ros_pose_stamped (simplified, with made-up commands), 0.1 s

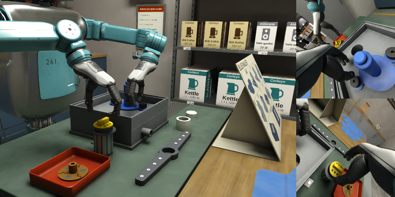R 515 -201 131, 0 0 -100, 100 1 0, 68, tips 15 5 124, 23 88 126, 6 88 125. L 510 -6 111, 0 1 -100, -1 100 1, 33, tips 18 -25 124, 23 -73 125, 6 -73 125. Base. Camera 932 -725 348, -45 85 -26, 88 47 3
right_pose: {position: {x: 0.5152, y: -0.2005, z: 0.1311}, orientation: {x: -0.704, y: -0.711, z: -0.001, w: 0.002}}
right_gripper: {position: 0.0678}
right_thumb: {thumb_x: 0.0152, thumb_y: 0.0053, thumb_z: 0.1243}
right_index: {index_x: 0.0234, index_y: 0.0878, index_z: 0.1256}
right_middle: {middle_x: 0.0065, middle_y: 0.0884, middle_z: 0.1251}
left_pose: {position: {x: 0.5099, y: -0.0056, z: 0.1113}, orientation: {x: -0.004, y: 1.000, z: 0.003, w: 0.000}}
left_gripper: {position: 0.0332}
left_thumb: {thumb_x: 0.0182, thumb_y: -0.0245, thumb_z: 0.1243}
left_index: {index_x: 0.0234, index_y: -0.0729, index_z: 0.1252}
left_middle: {middle_x: 0.0065, middle_y: -0.0725, middle_z: 0.1254}
base: {forward: 0.0000, left: 0.0000, turn_left: 0.000}

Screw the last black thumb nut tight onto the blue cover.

right_pose: {position: {x: 0.5153, y: -0.2006, z: 0.1310}, orientation: {x: -0.704, y: -0.710, z: -0.001, w: 0.002}}
right_thumb: {thumb_x: 0.0153, thumb_y: 0.0048, thumb_z: 0.1243}
right_index: {index_x: 0.0234, index_y: 0.0880, index_z: 0.1256}
right_middle: {middle_x: 0.0064, middle_y: 0.0879, middle_z: 0.1251}
left_pose: {position: {x: 0.5135, y: 0.0173, z: 0.1133}, orientation: {x: -0.004, y: 1.000, z: 0.002, w: 0.000}}
left_gripper: {position: 0.0369}
left_thumb: {thumb_x: 0.0152, thumb_y: -0.0205, thumb_z: 0.1243}
left_index: {index_x: 0.0234, index_y: -0.0728, index_z: 0.1252}
left_middle: {middle_x: 0.0065, middle_y: -0.0727, middle_z: 0.1255}
base: {forward: 0.0001, left: 0.0001, turn_left: 0.000}
